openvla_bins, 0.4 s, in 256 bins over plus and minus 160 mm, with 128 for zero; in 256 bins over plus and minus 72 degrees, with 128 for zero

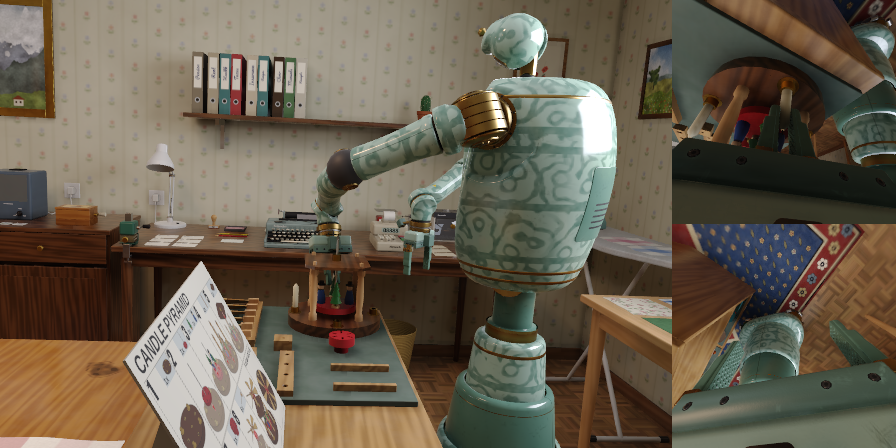R 257 140 1769, -6 99 15, 62 -8 78, 110. L -8 153 1511, 8 97 -24, 95 0 32, 12. Base. Camera 483, 5 -99 -15

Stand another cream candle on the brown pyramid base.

128 128 128 128 128 128 255 128 128 128 128 128 128 59 128 128 128
